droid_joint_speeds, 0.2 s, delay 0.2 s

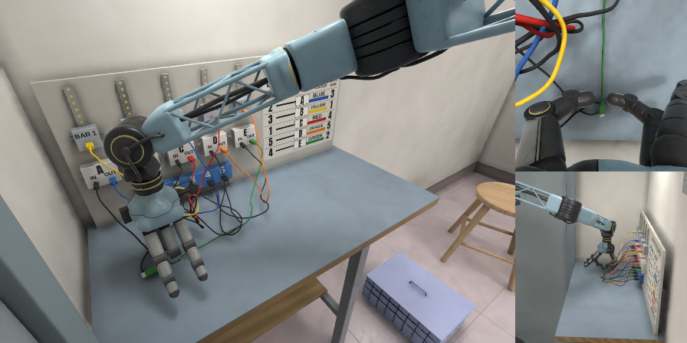R joints -4 106 73 73 82 -71 61, 620 490 35, -6 -2 -100, -94 -34 6, 18, tips 0 -22 158, 30 124 158, 0 19 160, -30 125 157. Torso joints 772. Camera 147 393 505, 83 -22 -51, -27 -96 -3

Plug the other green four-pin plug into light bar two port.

[-0.03, 0.05, -0.05, -0.05, -0.02, 0.05, -0.12, 0.88, 0.000, 0.000, 0.000, 0.000, 0.000, 0.000, 0.000, 0.000, 0.000, 0.000, 0.000, 0.000, 0.000]
